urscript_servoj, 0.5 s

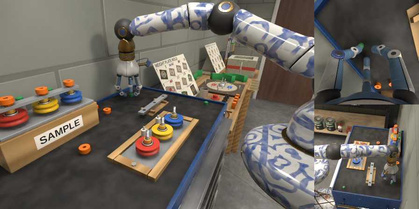R joints 17 62 49 55 -52 77 -96, 693 -1 27, 9 -14 -99, -49 85 -16, 27, tips 0 -22 147, 19 11 147, -19 11 146. Torso joints 574. Base. Camera 234 569 295, 45 -79 -41, -87 -50 1
servoj([0.2969, 1.0775, 0.8557, 0.9570, -0.9131, 1.3443, -1.6756])
rq_move(206)
set_thumb([0.000, -0.022, 0.147])
set_index([0.019, 0.011, 0.147])
set_middle([-0.019, 0.011, 0.146])
set_torso([0.574])
set_base([0.000, 0.000, 0.0000])

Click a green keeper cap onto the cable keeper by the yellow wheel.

servoj([0.2711, 1.1405, 0.8878, 0.7060, -0.8453, 1.4963, -1.8344])
set_index([0.019, 0.010, 0.147])
set_base([0.000, 0.000, 0.0001])
